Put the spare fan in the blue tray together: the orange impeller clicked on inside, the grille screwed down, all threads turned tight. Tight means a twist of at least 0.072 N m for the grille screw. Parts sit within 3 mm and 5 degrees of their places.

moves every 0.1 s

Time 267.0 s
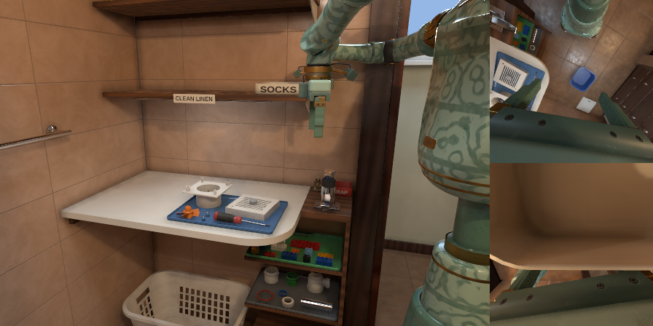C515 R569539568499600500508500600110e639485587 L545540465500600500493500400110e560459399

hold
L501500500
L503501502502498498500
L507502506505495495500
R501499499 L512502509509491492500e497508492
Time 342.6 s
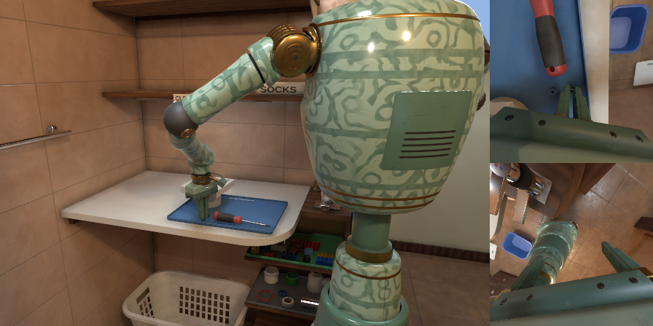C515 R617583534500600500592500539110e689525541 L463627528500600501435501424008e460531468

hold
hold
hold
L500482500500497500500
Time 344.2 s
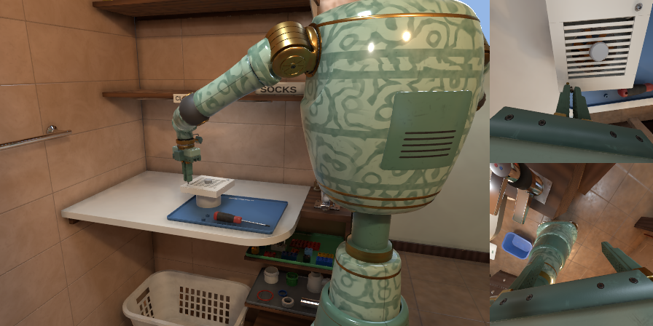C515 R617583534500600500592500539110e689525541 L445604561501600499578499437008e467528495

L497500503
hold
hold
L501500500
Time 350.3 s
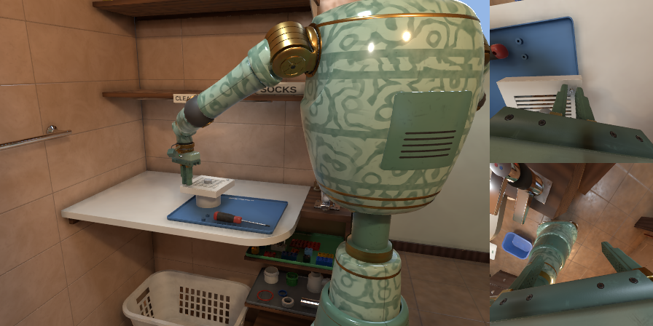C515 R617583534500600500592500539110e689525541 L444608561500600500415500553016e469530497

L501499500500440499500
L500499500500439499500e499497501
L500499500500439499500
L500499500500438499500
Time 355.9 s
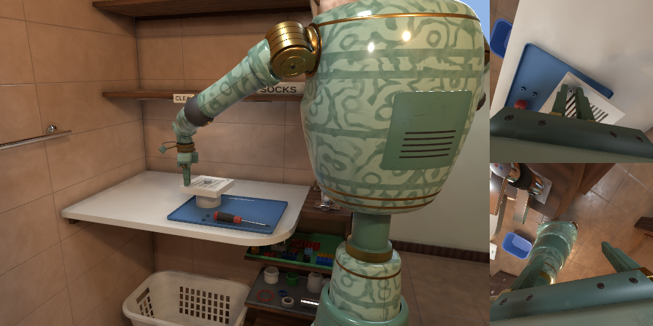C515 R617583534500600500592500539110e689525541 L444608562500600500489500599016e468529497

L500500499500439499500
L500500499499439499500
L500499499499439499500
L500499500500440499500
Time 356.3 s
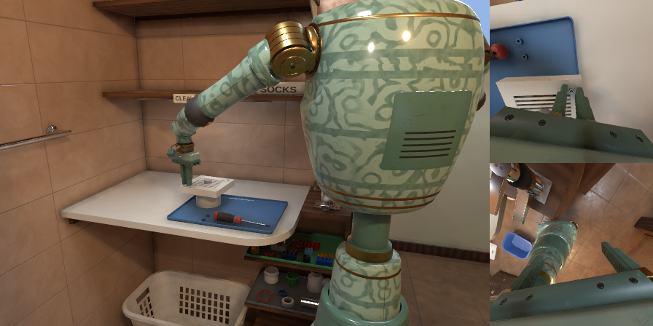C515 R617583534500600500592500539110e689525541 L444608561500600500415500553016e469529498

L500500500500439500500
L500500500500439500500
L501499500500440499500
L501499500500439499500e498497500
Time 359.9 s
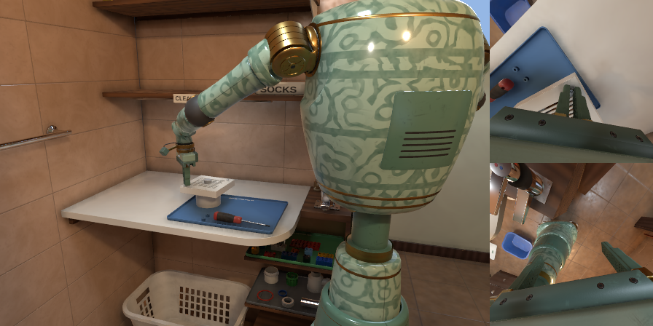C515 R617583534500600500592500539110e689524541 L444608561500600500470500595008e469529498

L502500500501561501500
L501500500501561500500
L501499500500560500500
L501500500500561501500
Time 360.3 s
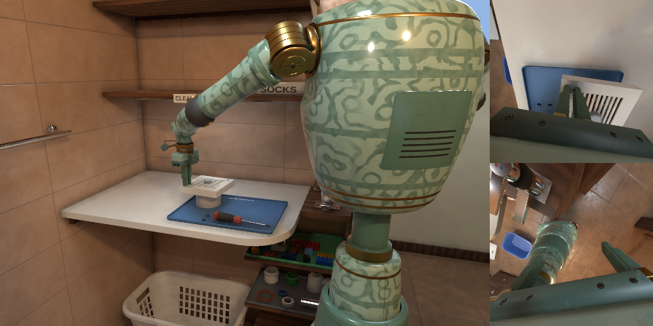C515 R617583534500600500592500539110e689524541 L444608561500600500556500583008e469529498

L501500500501561501500
L501500500500561500500
L501499500500557500500e498497501
L501499500500535500500
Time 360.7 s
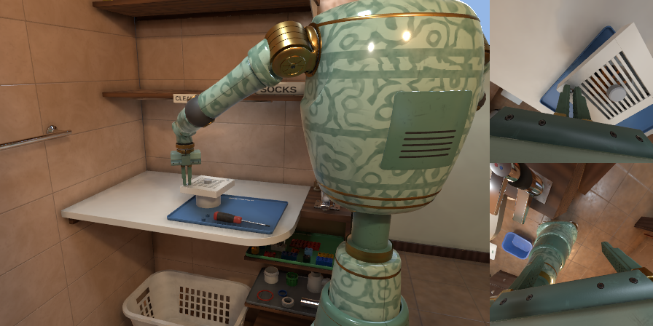C515 R617583534500600500592500539110e689525541 L444608561500600500600500509008e469529498

L500500500500513500500
hold
hold
L501499500500475500510
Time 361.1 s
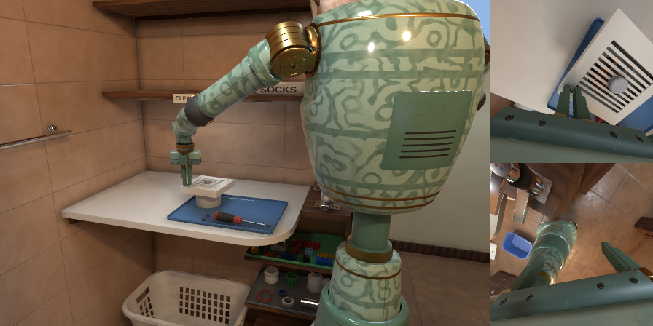C515 R617583534500600500592500539110e689525541 L444608561500600500600500498008e469529498

L501499500500450500508
L500500499500440499500
L500500499500439499500
L500500499500439499500
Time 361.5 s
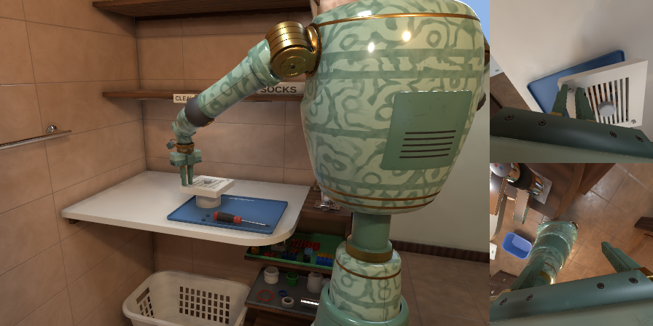C515 R617583534500600500592500539110e689525541 L444608561500600500571500571016e469529498

L500499500500440500500
L500499500500440500500
L500499500500439499500
L500500499500439499500e498497500
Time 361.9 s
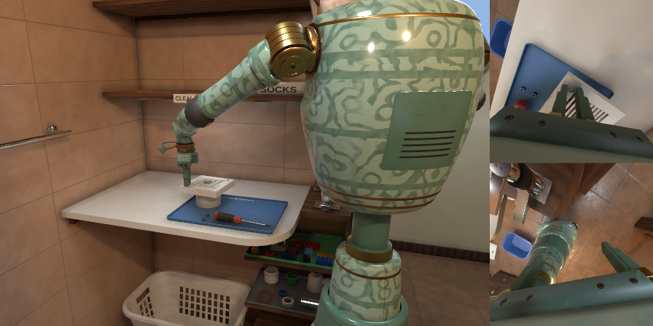C515 R617583534500600500592500539110e689525541 L444608561500600500489500599016e469530497

L500500499499439499500
L500499500499439499500
L500500500500440499500
L500500500500440500500
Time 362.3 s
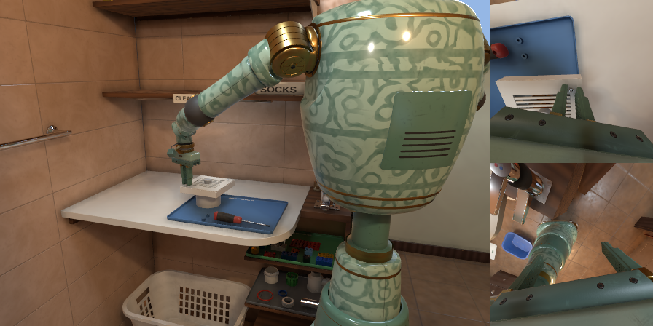C515 R617583534500600500592500539110e689525541 L444608562500600500415500553016e469529498

L500499499500440500500
L501499500500439499500
L500500499500439499500
L500500500500439499500
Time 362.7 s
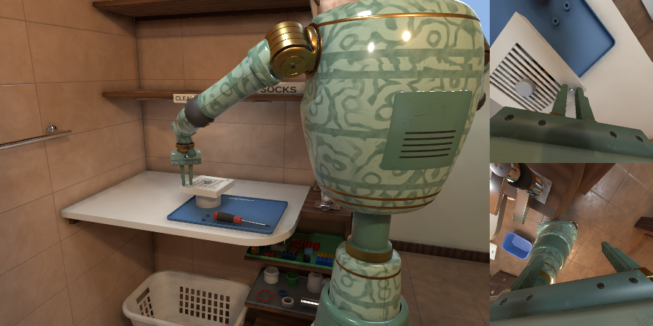C515 R617583534500600500592500539110e689525541 L444608561500600500405500467016e469530497

L500499500500439499500
L500499500500439499500
L500500499500439499500e498498501
L501500499500439499500
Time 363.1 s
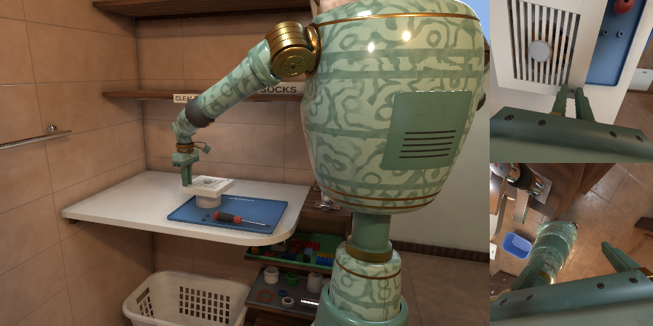C515 R617583534500600500592500539110e689525541 L444608561500600500467500406016e469530497

L500499500500439499500
L500499500500440499500
L500499500499440499500
L501500500499440499500
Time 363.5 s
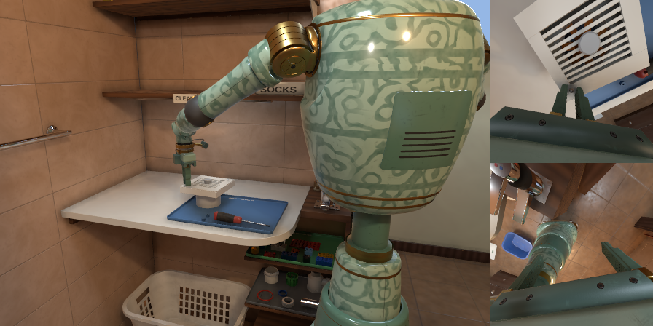C515 R617583534500600500592500539110e689525541 L444608561500600500553500415016e469530498

L501500500500444500500
L500500499500464500500
L499499499500486500500
hold
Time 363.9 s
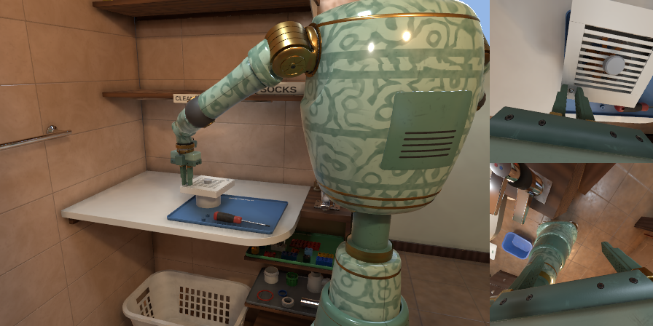C515 R617583534500600500592500539110e689525541 L444608561500600500589500455016e469530498

hold
L500500500500525501491
L500500500500550501500
L501500500500560500500
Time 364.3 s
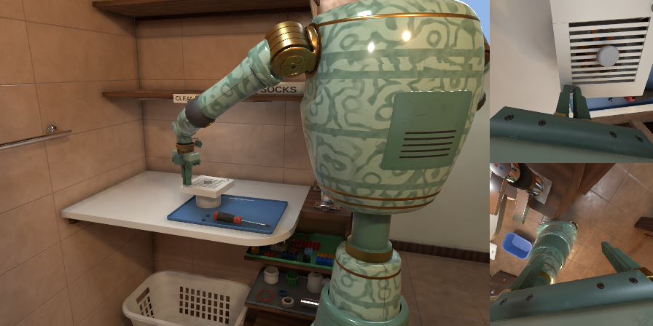C515 R617583534500600500592500539110e689525541 L444608561500600500569500427008e469530498

L501500500500561500497
L501500500501561500500e497497499
L501500500501561500500
L500500500500560501500
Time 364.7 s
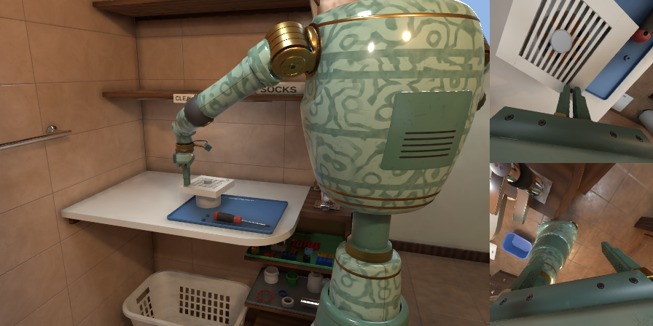C515 R617583534500600500592500539110e689525541 L444608561500600500486500401007e469529497

L500500500500561501500
L501500500500561501500
L501500500500561500500
L501500500500561500500
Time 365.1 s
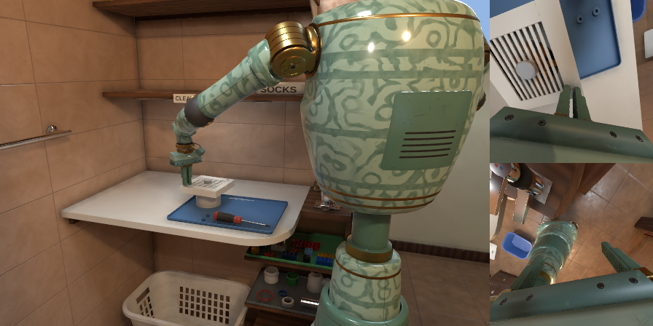C515 R617583534500600500592500539110e689525541 L444608561500600500414500449007e469529497

L501500500500561501500
L501500500500561501500
L501500500500561500500
L501500500500561500500
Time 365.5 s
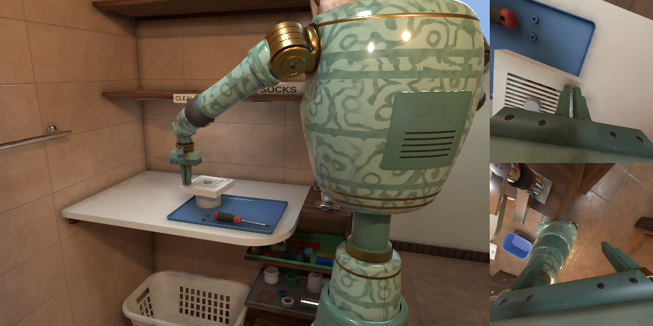C515 R617583534500600500592500539110e689525541 L444608561500600499407500536007e469530498

L501500500501561501500
L501500500501561501500
L501500500500561500500
L501500500500560500500e499497501
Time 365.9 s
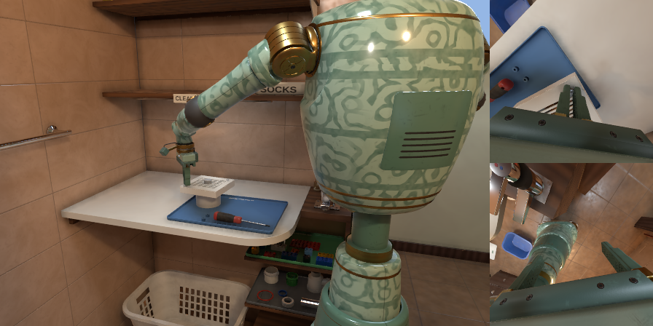C515 R617583534500600500592500539110e689525541 L444608561500600500470500595007e469530498

L501500500500561501500
L501500500500560501500
L501500500500560500500
L501500500500561500500
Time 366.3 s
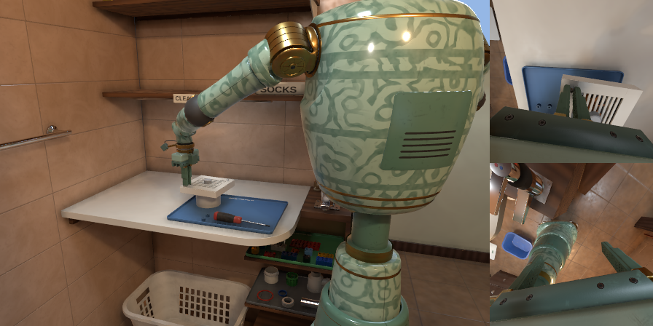C515 R617583534500600500592500539110e689525541 L444608561500600499556501583007e469529498

L501500500501561500500
L501500500501561500500
L501500500500556501500
L501500499500536501500
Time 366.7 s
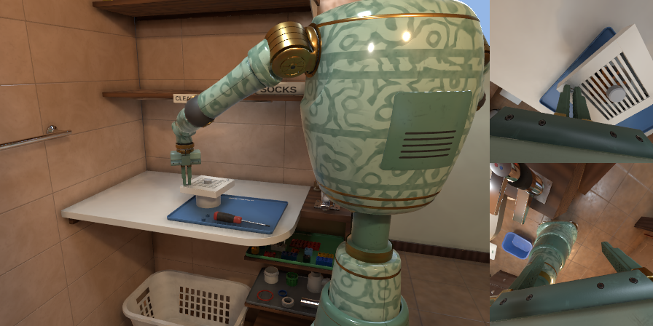C515 R617583534500600500592500539110e689525541 L444608561500600500599500511007e469529498

L501500499500514500500
hold
hold
L501500500500475499509
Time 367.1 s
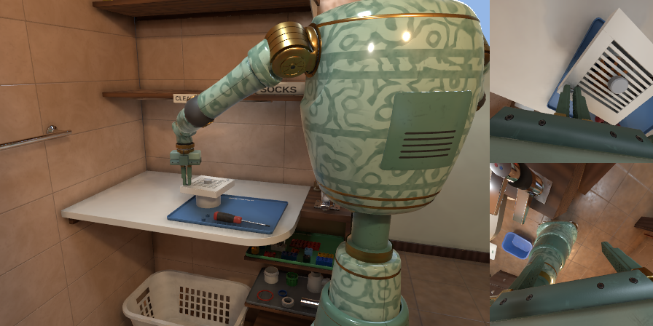C515 R617583534500600500592500539110e689525541 L444608561500600500600500498007e469530497

L501500500500450499500
L501500500500439499500e499498500
L499499500500438500500
L499499499500439500500
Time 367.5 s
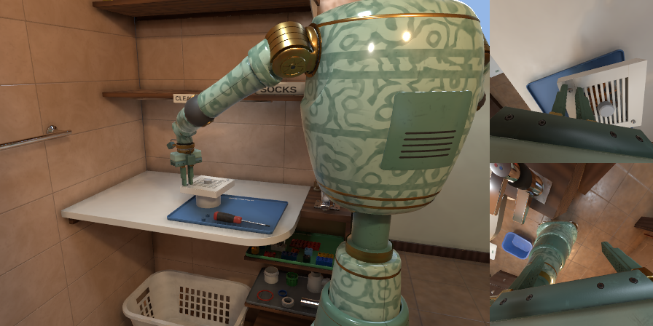C515 R617583534500600500592500539110e689525541 L444608562500600500571500570016e469529498

L500499499500439499500
L500499499500439499500
L500500500500439499500
L500500500499439499500
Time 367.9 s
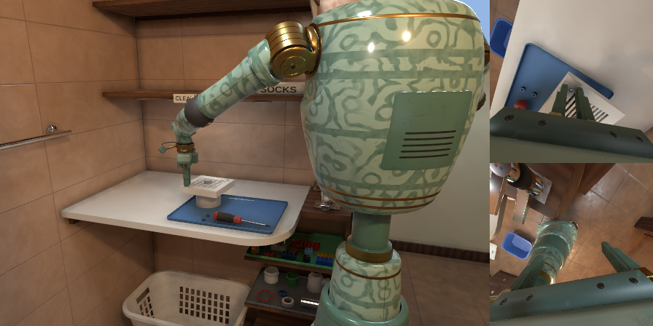C515 R617583534500600500592500539110e689525541 L444608561500600500489500599016e469530497

L500499500499440499500
L500499500500439500500e499497500
L500500500500439500500
L500499499500439499500
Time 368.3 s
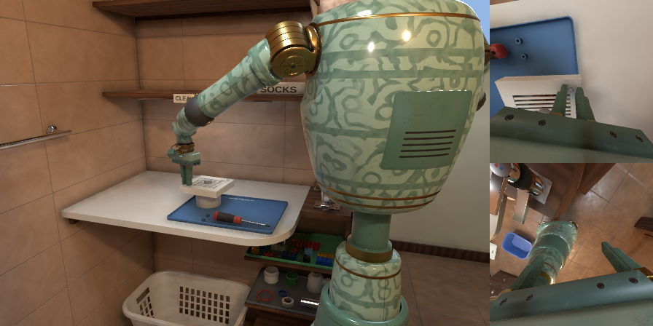C515 R617583534500600500592500539110e689524541 L444608561500600500415500553016e469529498

L501500499500440499500
L500500500500440499500
L500500500500439499500
L500499500500439499500
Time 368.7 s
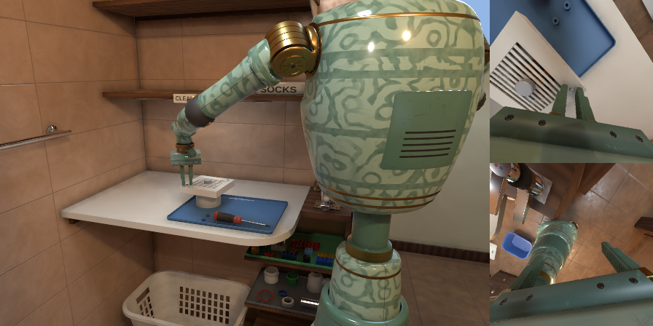C515 R617583534500600500592500539110e689524541 L444608561500600500406500467016e469530497

L501499500499440499500
L500499500499439499500
L500499500500439500500e497498499
L500500499500439500500
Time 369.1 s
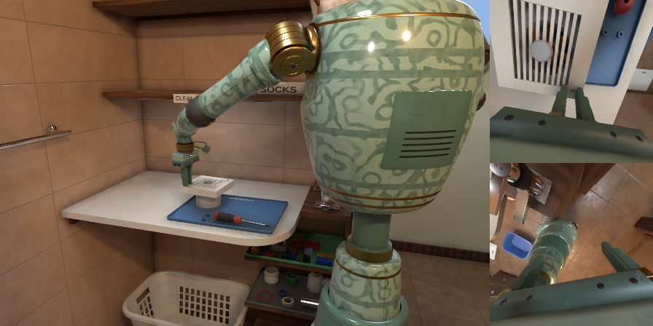C515 R617583534500600500592500539110e689525541 L444608562500600500467500405016e469529498

L500500499500440499500
L500500499500439499500
L500499500500439500500
L501499500500440500500
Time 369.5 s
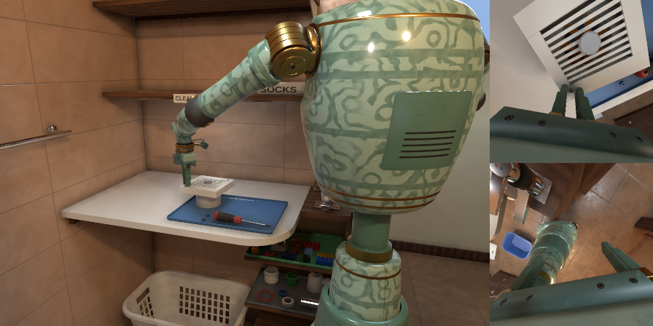C515 R617583534500600500592500539110e689525541 L444608561500600500553500416016e469530497

L501500500500444499500
L500500500500465499500
L500499500500486500500
hold
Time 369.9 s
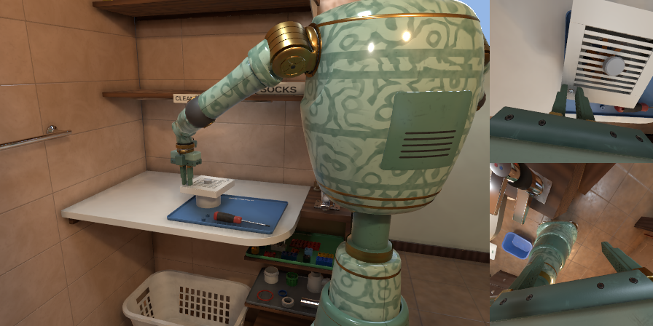C515 R617583534500600500592500539110e689525541 L445608562500600500590500456016e469530498

hold
hold
hold
L500500499500525500490
L500500499500550501500
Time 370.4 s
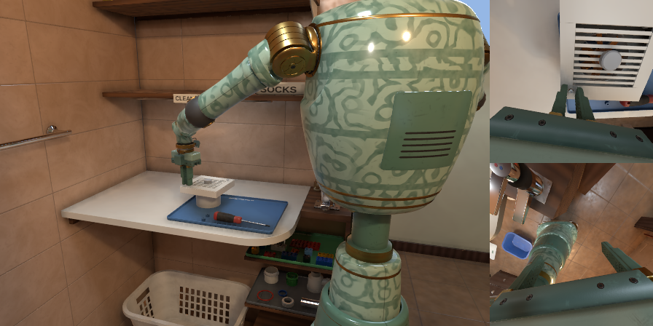C515 R617583534500600500592500539110e689525541 L444608561500600500576500435008e469530497

L500500500500560501500
L500500500500561500500
L500500500500561500500e499497500
L500500500501561500497
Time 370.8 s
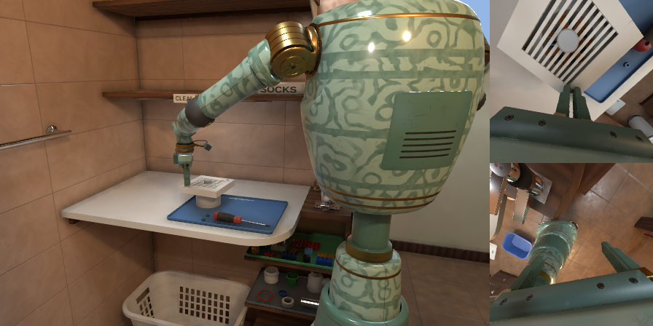C515 R617583534500600500592500539110e689525541 L444608561500600500497500400008e469530498

L500500500501561501500
L500500500500561501500
L500500500500561501500
L500500500500561501500
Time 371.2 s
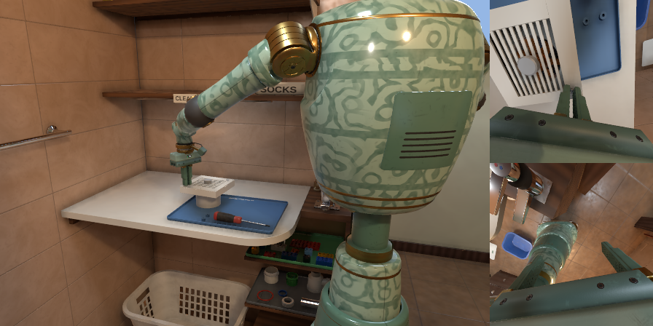C515 R617583534500600500592500539110e689525541 L444608561500600500420500440007e469530497

L501500500500561501500
L501500500500561500500
L501500501500560500500
L501499501500560501500
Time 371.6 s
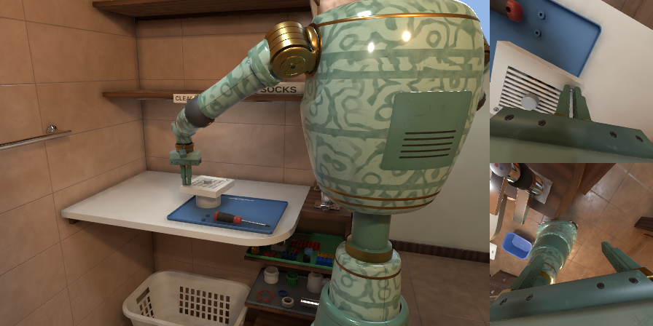C515 R617583534500600500592500539110e689525541 L444608561500600500403500525007e469530497

L501499501500561501500
L501500500500561501500e498497500
L501500500501561500500
L501500500501560500500
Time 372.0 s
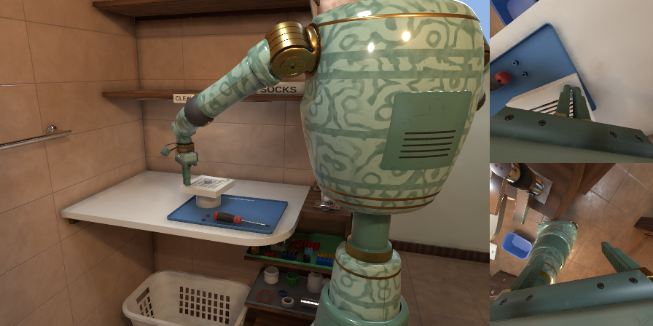C515 R617583534500600500592500539110e689525541 L444608561500600500460500592007e469529498

L501500500500561501500
L502500500500561501500
L502500500500561500500
L501500500500560500500
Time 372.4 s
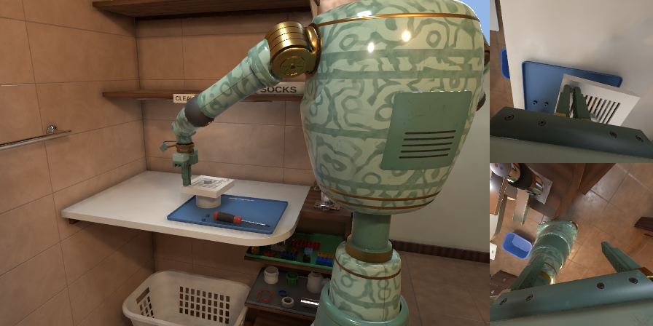C515 R617583534500600500592500539110e689525541 L444608561500600499547501588007e469529498

L501499500501560500500
L501499500501560500500
L501500500501562501500
L501500500500557501500
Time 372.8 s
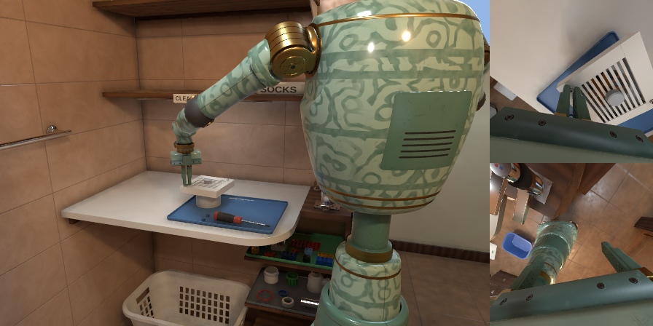C515 R617583534500600500592500539110e689525541 L444608561500600500598500520007e469530497

L501499500500536500500
hold
hold
L500499500500500500500
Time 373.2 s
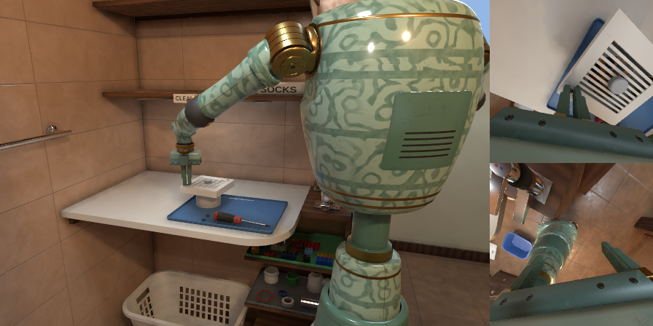C515 R617583534500600500592500539110e689525541 L444608561500600500600500498007e469530498

hold
hold
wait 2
L501499499
hold
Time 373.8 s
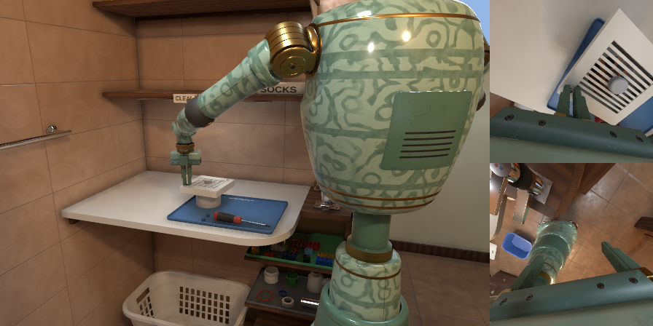C515 R617583534500600500592500539110e689525541 L444608561500600500600500498007e469530497

L500499499
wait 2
L500499500500475500509
L500499500500450500500e498497500
L501499499500440499500
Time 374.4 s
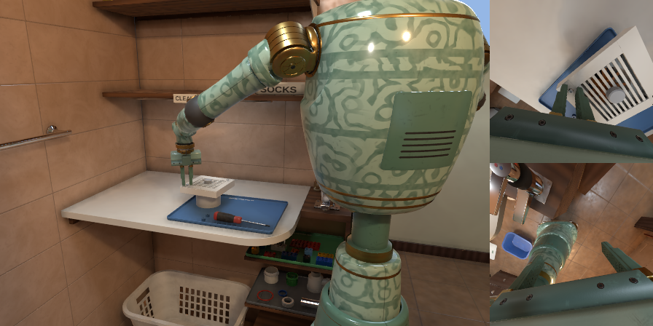C515 R617583534500600500592500539110e689525541 L444608561500600500594500533016e469529497

L500499499500440499500
L500500499500439499500
L500500499499439499500
L500500499499440499500
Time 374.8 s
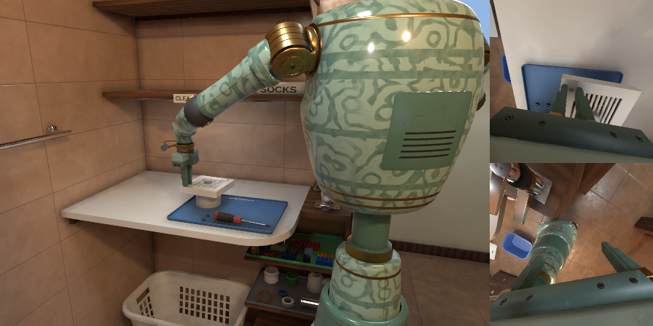C515 R617583534500600500592500539110e689525541 L444608561500600500534500594016e468529497

L500499500500439500500
L500499500500439500500
L500499500500439499500
L501500500500440499500
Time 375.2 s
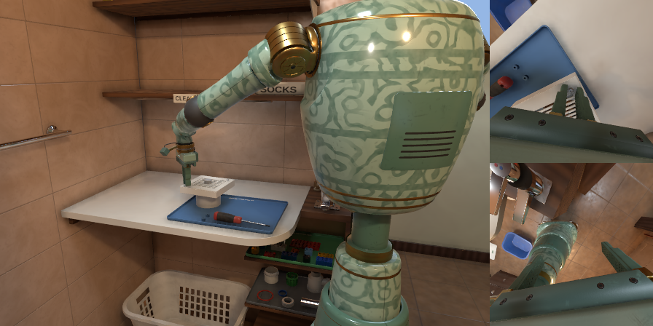C515 R617583534500600500592500539110e689525541 L444608561500600500447500585016e469530497

L501500500499440499500e500496501
L500500500499439499500
L499499500500438499500
L500500499500439500500
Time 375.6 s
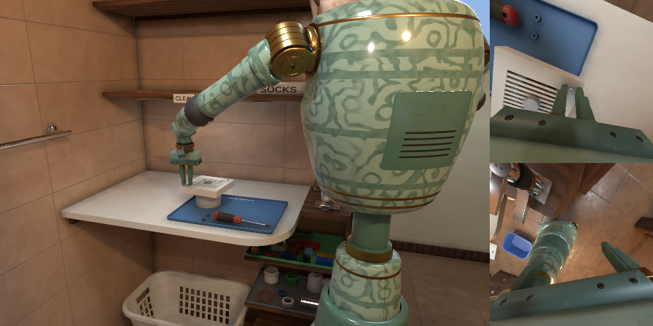C515 R617583534500600500592500539110e689525541 L444608561500600500401500511016e469529498

L500499499500440500500
L501499499500440499500
L500499500500439499500
L500500500500439499500
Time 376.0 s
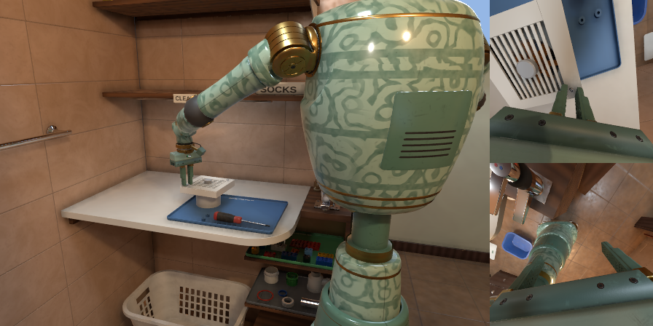C515 R617583534500600500592500539110e689525541 L444608561500600500429500429016e469529497

L500500500500439499500
L501500499500440499500
L500499500500440499500
L500499500500439499500e499498501
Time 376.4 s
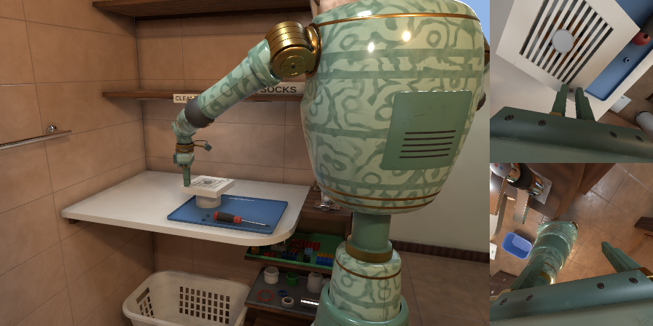C515 R617583534500600500592500539110e689525541 L444608561500600500511500401016e469530497

L500499500500439500500
L500499500500440500500
L501500499500444499500
L500500499500464499500
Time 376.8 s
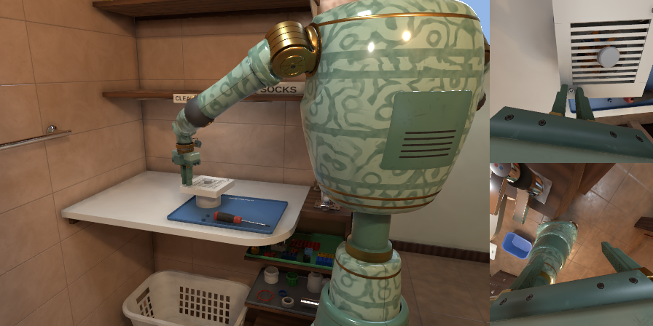C515 R617583534500600500592500539110e689525541 L444608561500600500583500445016e469530497

hold
L500499500500498500500
hold
hold
